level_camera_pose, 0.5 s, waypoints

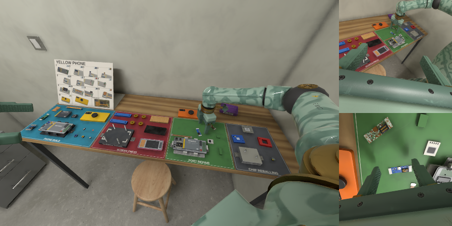R 187 530 477, 1 100 0, 22 0 -98, 65. L -322 196 193, 79 39 47, 54 -9 -84, 110. Base. Camera 567, 0 67 74, 100 0 0
R547633369501600500522500402065 L420549298579539547554491416110 B500500500

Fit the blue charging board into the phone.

R542634367501600499514499401065
